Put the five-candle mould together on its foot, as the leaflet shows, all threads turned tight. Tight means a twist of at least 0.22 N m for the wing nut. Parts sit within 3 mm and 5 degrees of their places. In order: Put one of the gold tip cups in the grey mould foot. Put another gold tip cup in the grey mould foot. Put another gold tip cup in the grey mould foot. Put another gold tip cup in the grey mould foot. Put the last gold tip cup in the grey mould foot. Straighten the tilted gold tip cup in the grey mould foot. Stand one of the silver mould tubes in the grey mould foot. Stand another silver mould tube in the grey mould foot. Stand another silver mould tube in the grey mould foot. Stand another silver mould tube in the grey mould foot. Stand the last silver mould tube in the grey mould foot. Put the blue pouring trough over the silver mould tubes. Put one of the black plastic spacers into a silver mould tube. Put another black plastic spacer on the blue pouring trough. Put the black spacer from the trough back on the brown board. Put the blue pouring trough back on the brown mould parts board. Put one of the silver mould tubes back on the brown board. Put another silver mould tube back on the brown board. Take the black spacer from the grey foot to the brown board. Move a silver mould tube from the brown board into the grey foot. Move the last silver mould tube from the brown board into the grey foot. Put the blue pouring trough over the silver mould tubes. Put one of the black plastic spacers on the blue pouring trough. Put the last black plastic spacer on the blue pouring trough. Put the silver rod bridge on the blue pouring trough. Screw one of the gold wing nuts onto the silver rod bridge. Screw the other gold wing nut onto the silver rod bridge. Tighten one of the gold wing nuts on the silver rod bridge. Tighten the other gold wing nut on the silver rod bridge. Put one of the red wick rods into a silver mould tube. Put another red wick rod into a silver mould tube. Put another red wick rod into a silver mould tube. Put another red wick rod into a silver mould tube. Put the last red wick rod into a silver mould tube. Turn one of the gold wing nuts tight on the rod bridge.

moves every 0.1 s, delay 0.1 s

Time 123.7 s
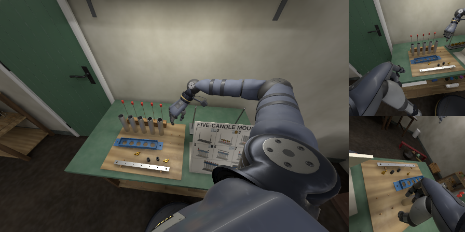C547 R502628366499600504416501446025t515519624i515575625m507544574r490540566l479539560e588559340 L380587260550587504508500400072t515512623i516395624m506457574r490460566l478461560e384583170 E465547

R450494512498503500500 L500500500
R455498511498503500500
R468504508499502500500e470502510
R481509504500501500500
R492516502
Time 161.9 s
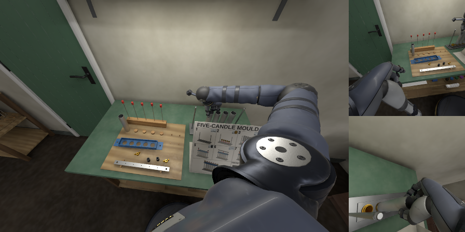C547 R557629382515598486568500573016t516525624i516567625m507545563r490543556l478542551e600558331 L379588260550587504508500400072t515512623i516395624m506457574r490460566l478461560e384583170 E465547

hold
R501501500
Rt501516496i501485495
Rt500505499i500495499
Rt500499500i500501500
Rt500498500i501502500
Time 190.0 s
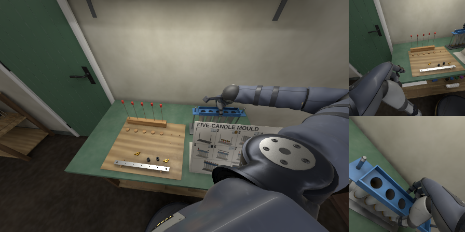C547 R568619381521598498505501600042t515508625i515586626m506544571r490540562l478540557e617547308 L379588260550587504508500400072t515512623i516395624m506457574r490460566l478461560e384583170 E465547

R500480499i500499499r500500502
R500489500r500500502l500500501
Rr500500502
Rr500500502
hold
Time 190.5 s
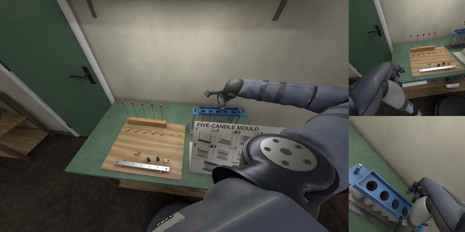C547 R568612380521598498505501600041t515508625i515585625m506543574r490540565l478539559e618546306 L379588260550587504508500400072t515512623i516395624m506457574r490460566l478461560e384583170 E465547

hold
R497493499t500503500i500495500
R492486497t500511500i500487500
R479485492500503499500
R466487487499506498500t500510500i500488500
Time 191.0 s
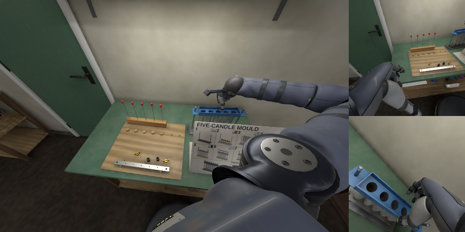C547 R566609380521598498505501600035t515511625i515580625m506543574r490540566l478539560e618546306 L379588260550587504508500400072t515512623i516395624m506457574r490460566l478461560e384583170 E465547

R456492483498509497500t500509500i500496500
R452497481498510496500t500508500i500496500
R451500479498511496500t500502499i500496499
R451502478498511496500t501510497i502485497m500500498r500500498l501500498e453514550
R452505478498511495500t500503499i500498500m500501500r500500501l501500500
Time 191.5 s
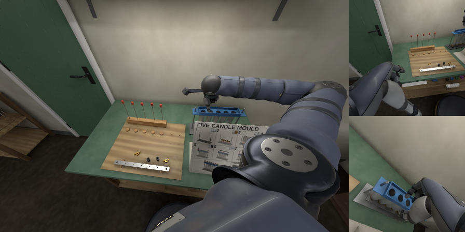C547 R545606371525597492520503598016t515525625i515569625m506543574r490540566l478539560e605553326 L379588260550587504508500400072t515512623i516395624m506457574r490460566l478461560e384583170 E465547

R452506478498511496500t501511498i501493498m500500498r500500499l501500499e442504543
R454509477497510496500t499497502i498506502m500500501r500500501l500500501e442489537 Le500499500
R458508479498510496500t500501500i500498500e441477530 Le500498500
R460509478498510496500t499494502i499505502e440476524
R458512476498511496500e434480519
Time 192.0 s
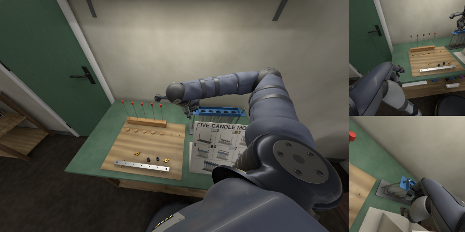C547 R520609359530594484539503592008t515530624i516564625m506543573r490540566l479539559e575551347 L379588260550587504508500400072t515512623i516395624m506457574r490460566l478461560e384583169 E465547

R457515474498511497500e431484513
R457516474498511497500t500499500e434486507
R459519474497511497500e434487501
R462523473497511496500e434489495
R464525473498511496500e436495490
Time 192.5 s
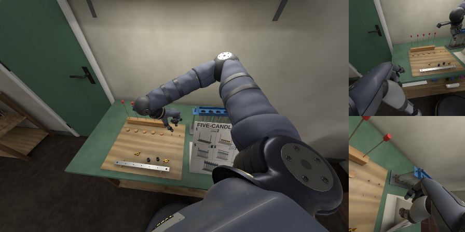C547 R498618345532591474557503582013t515527625i515566626m506543574r490540566l479539560e540543354 L379588260550587504508500400072t515512623i516395624m506457574r490460566l478461560e385583169 E465547

R466529474498511497500e446511489
R470534475498511497500e455527489
R476539477498511497500e463534489
R481544481498509497500
R485547485499506498500
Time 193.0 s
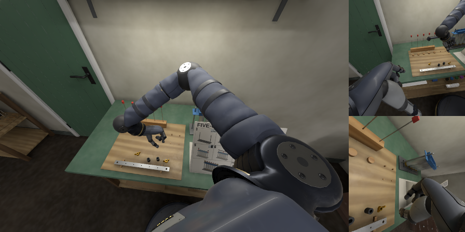C547 R481634331533588465573500569013t515527625i515566626m506543574r490540566l479539560e512550348 L379588260550587504508500400072t515512623i516395624m506457574r490460566l478461560e385583170 E465547

R490548489e485540488
R495549492500501501500e489538488
R498543496
R499533499
R500520500
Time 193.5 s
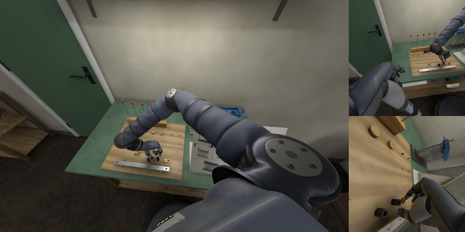C547 R475659326532586462577500564013t515527625i515566626m506543574r490540566l479539560e503570341 L379588260550587504508500400072t515512623i516395624m506457574r490460566l478461560e384583170 E465547

hold
hold
R501499501
hold
hold
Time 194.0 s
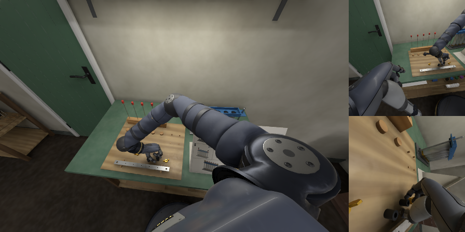C547 R475664326532587462577500564013t515527625i515566626m506543574r490540566l479539560e502573340 L379588260550587504508500400072t515512623i516395624m506457574r490460566l478461560e384583170 E465547

R500500500
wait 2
R501500500t500506500i500494500
hold
Rt500506500i500493500
Rt500505500i501493500
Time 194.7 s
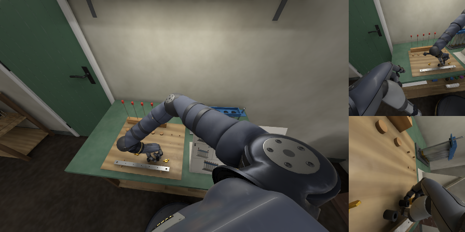C547 R476664326532587462577500564006t515531625i515562626m506543574r490540566l479539560e502573340 L379588260550587504508500400072t515512623i516395624m506457574r490460566l478461560e384583170 E465547

Rt500504499i501495499
Rt501509497i502490496m500500498r500501498l500500498
Rt501515495i502486494m500500497r500500497l501500497
Ri502486494m500500497
R500497500t501516495i502485495m500500497r500500497l501501497
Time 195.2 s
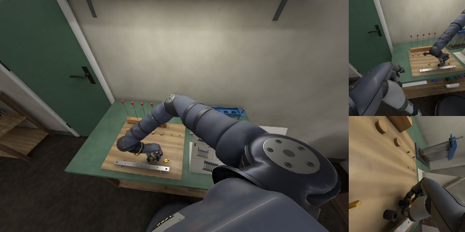C547 R476664326532587462577500564004t515532624i516559625m506543572r490540564l479539557e503573340 L379588260550587504508500400072t515512623i516395624m506457574r490460566l478461560e384583170 E465547

R500485500m500500497r500500497
R502473503t502516495m500500497l500500498
R507464509t502515495m500500497r500500497l500500498
R514460516e519469516
R522459523m500500497r500501497l500501498
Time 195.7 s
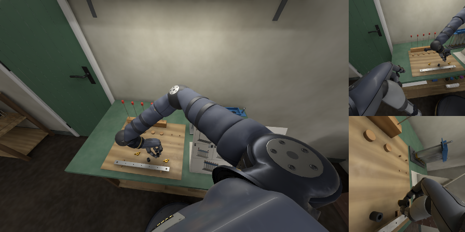C547 R478652329532587462576500564003t515533624i516559626m506544568r490540560l479540554e506567344 L379588260550587504508500400072t515512623i516395624m506457574r490460566l478461560e384583170 E465547

R529461528
R532465530m500500497r500501498l500501498
R534467530
R536469530e541474509
R538470529500498499500m500501498r499501499l500501499e542475506
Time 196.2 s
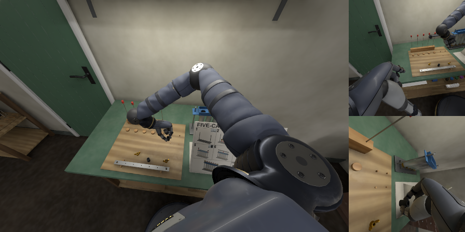C547 R494632343531587462577501564003t515533624i516559626m506544564r490541557l478541551e525551352 L379588260550587504508500400072t515512623i516395624m506457574r490460566l478461560e384583169 E465547

R539471528500494499500e543477503
R541472526500490499500e545478500
R542473525500486499500e545477496
R543474523500484499500
R543475522500484499500
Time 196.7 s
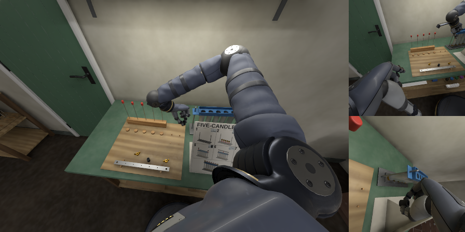C547 R516617358538587468565500576004t515533624i516559626m506545562r490542556l478542551e549537353 L379587260550587504508500400072t515512623i516395624m506457574r490460566l478461560e384583169 E465547

R545476521501484500500
R547478520501484500500
R549479518500484499500e561499475
R549481516500484499500e565512469
R549483514500483499500e566533463
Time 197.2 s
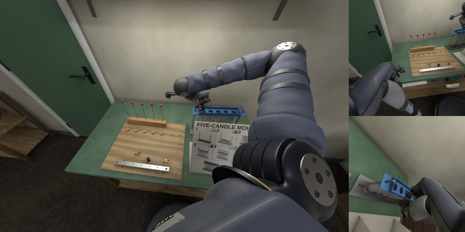C547 R541605369546587480540500592004t515533624i516559626m506545562r490542556l478542551e580533343 L379587260550587504508500400072t515512623i516395624m506457574r490460566l478461560e384583169 E465547

R551485513500483499500e565545455
R554487512501484499500
R555489510501484499500
R555491509501484499500e539540439
R556495507500484499500
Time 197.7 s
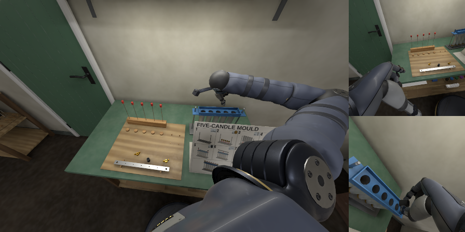C547 R569598376549587495511500599004t515533624i516559626m506545562r490542556l478542551e611555318 L379588260550587504508500400072t515512623i516395624m506457574r490460566l478461560e384583169 E465547

R557499505500485499500
R556505504501488499500
R552510504501491499500e508521455
R540514503
R527517501
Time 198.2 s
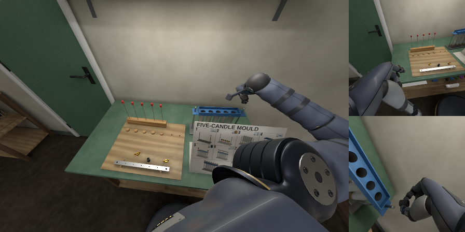C547 R598600379550586506489500599004t515533624i516559626m506545562r490542556l478542551e621570289 L379588260550587504508500400072t515512623i516395624m506457574r490460566l478461560e384583170 E465547

R514520500
R505518500500500500500
R500510500
R500503500
hold
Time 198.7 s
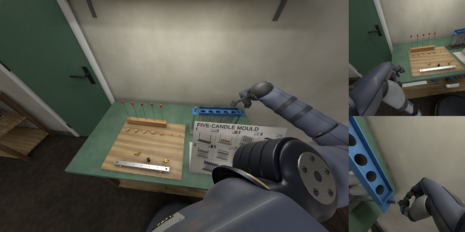C547 R603608379550586506488500599004t515533624i516559626m506545562r490542556l478542551e622571283 L379588260550587504508500400072t515512623i516395624m506457574r490460566l478461560e384583169 E465547

hold
R498500499
R496500498
R496500498
hold
R499500499
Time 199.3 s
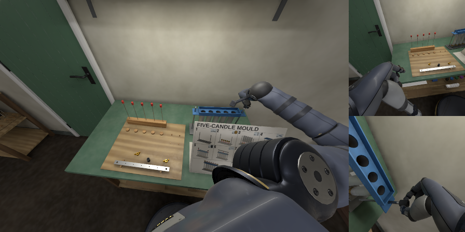C547 R602608378550586506488500599004t515533624i516559626m506545562r490542556l478542551e622571283 L379588260550587504508500400072t515512623i516395624m506457574r490460566l478461560e384583170 E465547

hold
R500502500e499504500
R500503500
R500505500
R500505500
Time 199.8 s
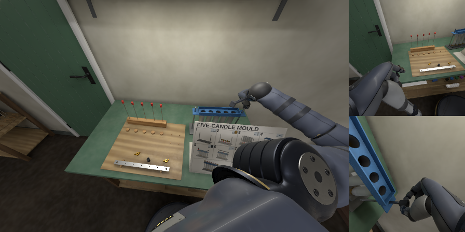C547 R602609378550586506489500599004t515533624i516559626m506545562r490542556l478542551e622572282 L379588260550587504508500400072t515512623i516395624m506457574r490460566l478461560e384583170 E465547

R500503500
hold
hold
hold
R501506500
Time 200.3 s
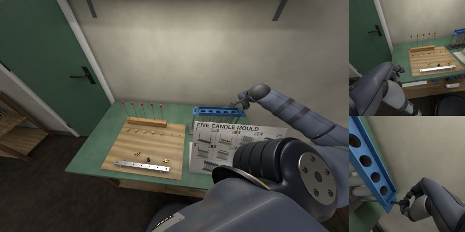C547 R602610378550586506488500599004t515533624i516559626m506545562r490542556l478542551e622572283 L379588260550587504508500400072t515512623i516395624m506457574r490460566l478461560e384583170 E465547

R501512499
R501516499t503514496r500501500
R502518500
R503517500
R502514500e499504499
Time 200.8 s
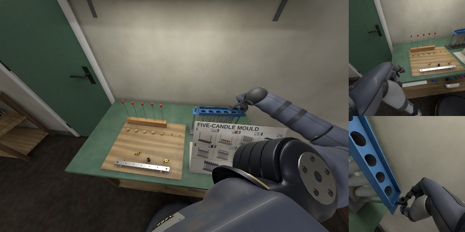C547 R601615378550586506488500599004t516533624i516559626m506545562r490543556l478542551e622572282 L380588260550587504508500400072t515512623i516395624m506457574r490460566l478461560e385583170 E465547

R502510499
R503510499
hold
hold
hold
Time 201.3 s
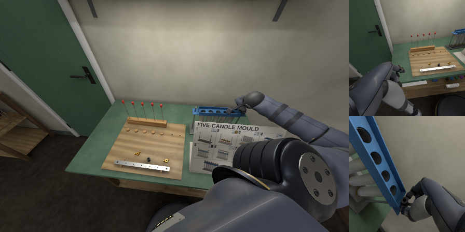C547 R601618378550586507488499599004t516532624i516558626m506545562r490543556l478542551e622573282 L380588260550587504508500400072t515512623i516395624m506457574r490460566l478461560e385583170 E465547

hold
R505512500
R506519499
R505521499t501512496
R503522496
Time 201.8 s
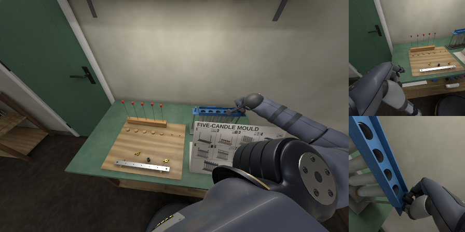C547 R602621378550586508488498599000t517541622i517552624m506545562r490543556l478542551e622573282 L380588260550587504508500400072t515512623i516395624m506457574r490460566l478461560e385583170 E465547

R503524496
R504526497e499505499
hold
R504526497
R503526498
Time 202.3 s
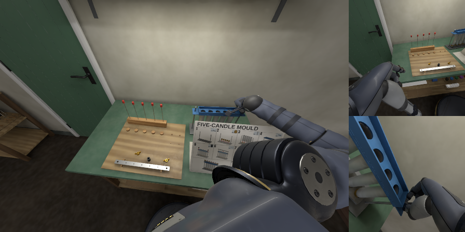C547 R602621380550586510489495599000t516542621i517553624m506545562r490543556l478542551e622575283 L380588260550587505508501400072t515512623i516395624m506457574r490460566l478461560e385584171 E465547

hold
R503525497
R503521497
R503515497 L502499505
R503510497 L502499505
R503504497
R503499498
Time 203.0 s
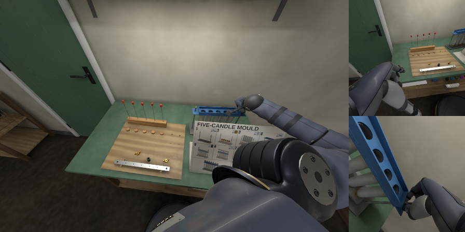C547 R602621378549587509489497599000t516542622i517553624m506545562r490543556l478542551e622574281 L380588260550587504508500400072t515512623i516395624m506457574r490460566l478461560e385583170 E465547

R503494498
R502490498e500499500
R502486498
R504485498
R504487498 L501500499
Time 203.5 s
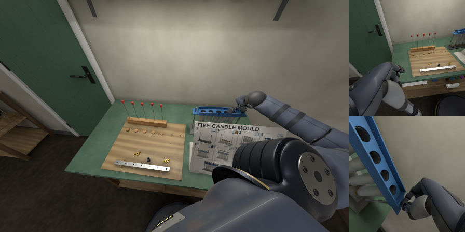C547 R602617377549587506488499599000t516543621i516554624m506545562r490543556l478542551e622573281 L379588260550587504508500400072t515512623i516395624m506457574r490460566l478461560e384583169 E465547

R504491499
R504496500
R503499500
hold
hold
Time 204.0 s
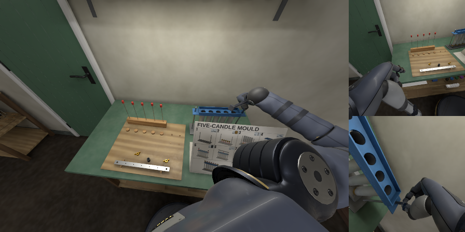C547 R602614378550587506488500599000t516543621i517554624m506545562r490543556l478542551e622572281 L380588260550587504508500400072t515512623i516395624m506457574r490460566l478461560e385583169 E465547

R504495499
R504492499
R506493500502500504500t500506498i502489496
R508497500503500509500i502490496e499510487
R508500501504500511500t500506498e498513485
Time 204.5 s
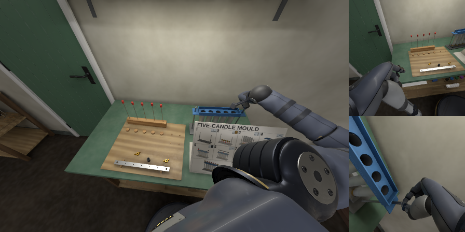C547 R603611378546588508488498599000t516542622i517552624m506545562r490543556l478542551e623572281 L380588260550587504508500400072t515512623i516395624m506457574r490460566l478461560e385583169 E465547

R507501501504501510500t499496503i499505502m500499512r500498510l501497509
R505501501502501507500t499498503i499505502
R502502501501500503500t499500502r500498508 L500500500
R500501501t499504500
Rt500505498i500494498
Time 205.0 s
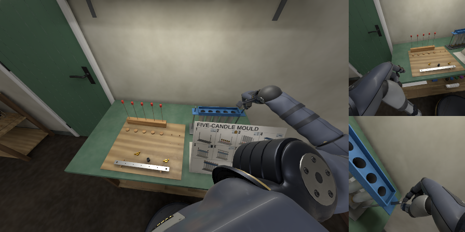C547 R604612379535593512489492599000t515539625i516557626m506544574r490540566l479539559e621576276 L379588260550587504508500400072t515512623i516395624m506457574r490460566l478461560e384583169 E465547

Rt501509497i501490497m500500497r500500497l500500498
Rt502507497l501500497
R500496500t501503498i501495498l501500498
R500488500t501495500i500503500m500500501r500500501l501500500
R493482500t501487501i499511501m500500502r500500502l500500502
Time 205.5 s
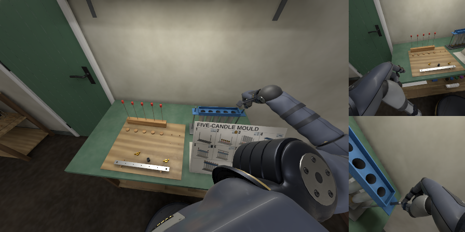C547 R604610379535593512489492599000t514542623i517553625m506544571r490540563l479539557e621576276 L379588260550587504508500400072t515512623i516395624m506457574r490460566l478461560e384583169 E465547

R481482500t500485501i498514501m500500503
R466486499t500488501r500500502e499496518
R453492498499499500500l500500501e498496525
R446497497498497501500e498493528
R445502495498495503500e497490528
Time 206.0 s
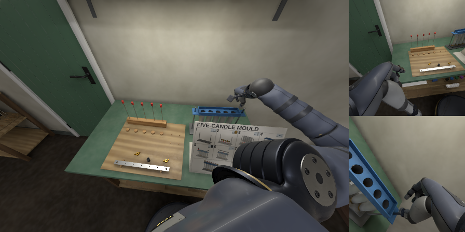C547 R588603378535593512488492599013t515527624i515567626m507544574r490540566l479539559e621573283 L379588260550587504508500400072t515512623i516395624m506457574r490460566l478461560e384583170 E465547

R446504494498494504500e496489528
R446507492497494504500e494487532
R446508492497494503500e492484535
R446510491498493503500e489477537
R447511490498493504500e487470538
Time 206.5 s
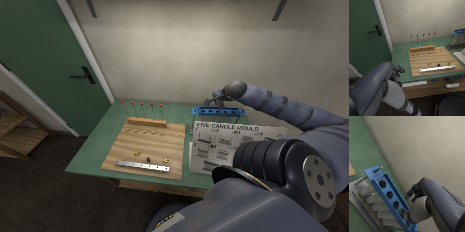C547 R558607375528595511478495597014t515526624i515567626m507544574r490540566l479539560e619567300 L379588260550587504508500400072t515512623i516395624m506457574r490460566l478461560e384583170 E465547

R447513487497494504500e483470541
R448513486497494504500e477474543
R449515486497493504500
R449517485497493504500
R450517483497494504500
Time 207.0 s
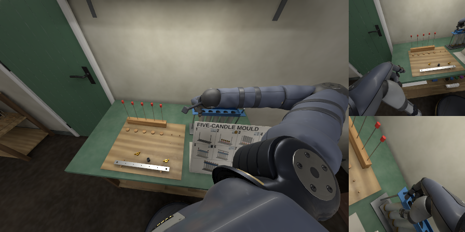C547 R530614368521597510466498594014t515526624i515567626m507544574r490540566l479539560e608552322 L379588260550587504508500400072t515512623i516395624m506457574r490460566l478461560e384583170 E465547

R451518481498494504500
R453519479498493504500
R454520478497493503500
R455521477497494503500
R456522475498494504500
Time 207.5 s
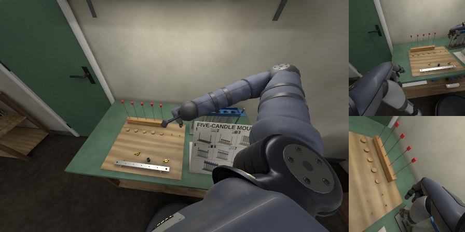C547 R504624357514599507456500590014t515526624i515567626m507544574r490540566l479539560e586548342 L379588260550587504508500400072t515512623i516395624m506457574r490460566l478461560e384583170 E465547

R458524473498494504500e453511521
R459524472497494504500e453513516
R461525471497493504500e455516512
R463526470498493504500e455520508
R464527468498494504500
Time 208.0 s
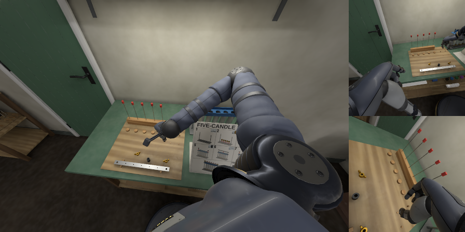C547 R482638343507600504446500584014t515526624i515567626m507544574r490540566l479539560e560554352 L379588260550587504508500400072t515512623i516395624m506457574r490460566l478461560e384583169 E465547

R466529468498494503500
R468531468498494503500
R474532472498494504500e467527494
R481530479498495503500
R489529488499497502500
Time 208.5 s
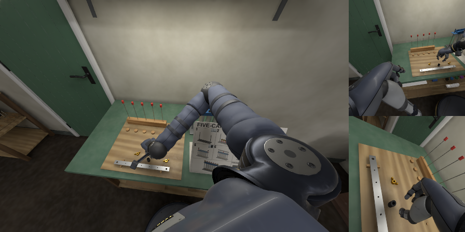C547 R465654327501600501437500577014t515526624i515567626m507544574r490540566l479539560e539569352 L379588260550587504508500400072t515512623i516395624m506457574r490460566l478461560e384583170 E465547

R496528495
R500521499
R501510500
hold
hold
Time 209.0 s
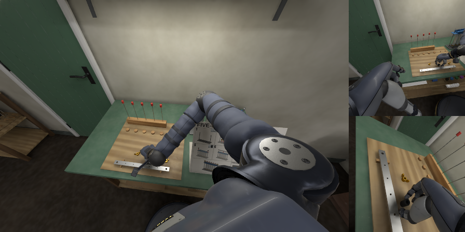C547 R463664324500600500435500576014t515526624i515567626m507544574r490540566l479539560e535577349 L379588260550587504508500400072t515512623i516395624m506457574r490460566l478461560e384583169 E465547

hold
R500500501t500506500i500494500
R500500502
R500500502t500506500i501494500
R500500501t500505500i501494500
Rt500502499i500497499
